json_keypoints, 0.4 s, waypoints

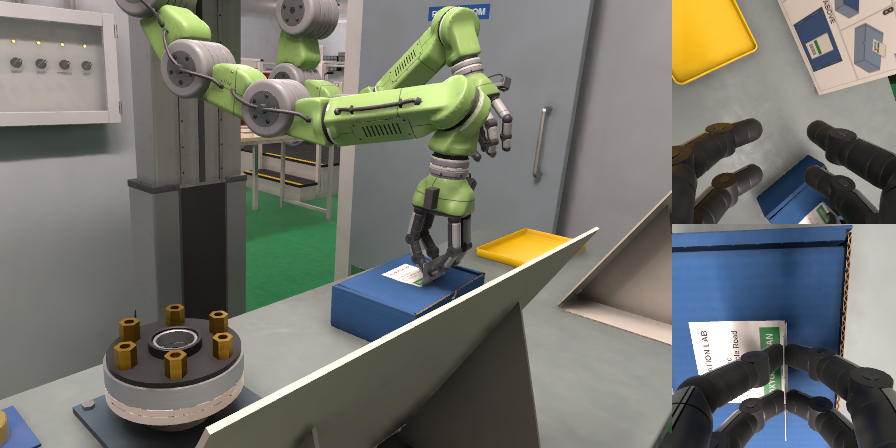R 611 -31 979, -5 0 -100, 100 3 -5, 0, tips 19 -5 146, 18 6 146, -18 6 146, -18 -5 146. L 560 238 1141, 42 0 -91, 79 -49 37, 30, tips 18 23 146, 18 -23 147, -18 -23 147, -18 23 147. Base. Camera 1010 -759 1269, -62 74 -27, 76 65 5
{"right": {"points": [616.0, -31.0, 1098.7, 600.6, -31.2, 979.2, 620.5, -30.7, 978.3], "thumb": [18.5, -4.5, 146.2], "index": [18.4, 6.3, 145.9], "middle": [-18.4, 6.4, 145.5], "ring": [-18.4, -4.6, 145.9]}, "left": {"points": [509.5, 238.0, 1249.5, 579.9, 225.9, 1150.0, 540.6, 250.6, 1131.7], "thumb": [18.4, 22.9, 146.3], "index": [18.4, -23.0, 146.9], "middle": [-18.4, -23.1, 147.0], "ring": [-18.4, 23.3, 146.8]}, "base": [0.0, 0.0, 0.000]}

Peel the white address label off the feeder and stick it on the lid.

{"right": {"points": [609.0, -30.6, 1096.0, 596.8, -31.2, 976.2, 616.8, -30.7, 975.9], "thumb": [18.5, 8.7, 139.4], "index": [18.4, -11.3, 136.3], "middle": [-18.4, -10.1, 136.7], "ring": [-18.4, 13.1, 136.1]}, "left": {"points": [509.3, 238.1, 1249.5, 579.7, 226.0, 1150.0, 540.5, 250.6, 1131.7], "thumb": [18.4, 22.1, 146.4], "index": [18.4, -23.3, 146.8], "middle": [-18.4, -23.0, 147.1], "ring": [-18.4, 23.8, 147.0]}}
